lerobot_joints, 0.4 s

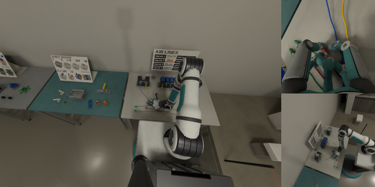R joints 6 65 124 117 49 -11, 446 132 10, 30 65 -70, -30 -63 -72, 29, tips 0 -27 147, 23 -7 146, -10 -14 110, 13 -19 86, -23 -7 147. Torso joints 889. Base. Camera 10 193 940, 51 4 -86, 9 -100 0
{"j1.pos": 5.9, "j2.pos": 64.9, "j3.pos": 124.3, "j4.pos": 116.9, "j5.pos": 49.5, "j6.pos": -10.9, "grip.pos": 18, "thumb_x.pos": 0.0, "thumb_y.pos": -26.6, "thumb_z.pos": 146.8, "index_x.pos": 23.2, "index_y.pos": -7.1, "index_z.pos": 146.3, "middle_x.pos": -10.0, "middle_y.pos": -14.3, "middle_z.pos": 110.4, "ring_x.pos": 13.4, "ring_y.pos": -18.8, "ring_z.pos": 86.3, "little_x.pos": -23.4, "little_y.pos": -7.2, "little_z.pos": 146.6, "t1.pos": 889.3, "forward.pos": 0.0, "left.pos": 0.0, "turn_left.pos": 0.0}

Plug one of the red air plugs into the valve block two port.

{"j1.pos": 6.0, "j2.pos": 65.5, "j3.pos": 125.3, "j4.pos": 119.1, "j5.pos": 50.6, "j6.pos": -13.3, "grip.pos": 19, "thumb_x.pos": 0.0, "thumb_y.pos": -26.4, "thumb_z.pos": 146.8, "index_x.pos": 23.6, "index_y.pos": -7.1, "index_z.pos": 145.7, "middle_x.pos": -13.1, "middle_y.pos": -17.8, "middle_z.pos": 100.8, "ring_x.pos": 12.3, "ring_y.pos": -17.1, "ring_z.pos": 93.6, "little_x.pos": -23.3, "little_y.pos": -7.1, "little_z.pos": 146.6, "t1.pos": 889.3, "forward.pos": 0.1, "left.pos": 0.0, "turn_left.pos": 0.0}
